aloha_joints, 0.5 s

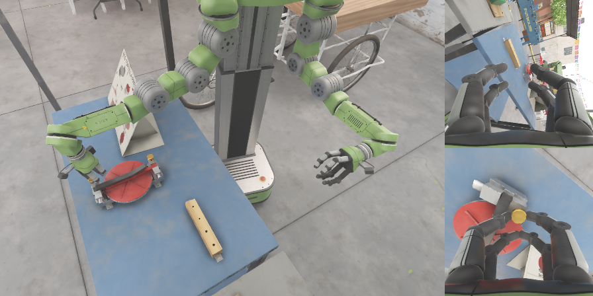R joints 65 47 29 21 135 125 -155, 324 -733 899, -5 5 -100, -70 -71 0, 18, tips 18 -17 145, 18 17 145, -18 5 141, -18 -5 141. L joints 12 -5 79 20 113 -116 112, 575 57 1011, 15 -95 -28, -30 -31 90, 36, tips 18 26 147, 18 -26 147, -18 -26 147, -18 26 147. Torso joints 685. Base. Camera 949 -434 1768, -59 19 -79, 26 97 4
[0.215, -0.079, 1.378, 0.351, 1.968, -2.016, 1.947, 0.29, 0.018, 0.026, 0.147, 0.018, -0.026, 0.147, -0.018, -0.026, 0.147, -0.018, 0.026, 0.147, 1.135, 0.826, 0.501, 0.362, 2.350, 2.186, -2.702, 0.14, 0.018, -0.017, 0.145, 0.018, 0.017, 0.145, -0.018, 0.005, 0.141, -0.018, -0.005, 0.141, 0.685, 0.000, 0.000, 0.000]

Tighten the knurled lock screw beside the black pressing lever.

[0.216, -0.079, 1.377, 0.351, 1.969, -2.016, 1.946, 0.29, 0.018, 0.026, 0.147, 0.018, -0.026, 0.147, -0.018, -0.027, 0.147, -0.018, 0.027, 0.147, 1.134, 0.844, 0.365, 0.545, 2.367, 2.270, -1.752, 0.03, 0.019, 0.010, 0.131, 0.018, -0.020, 0.124, -0.018, -0.020, 0.126, -0.018, 0.020, 0.126, 0.685, 0.000, 0.000, 0.000]
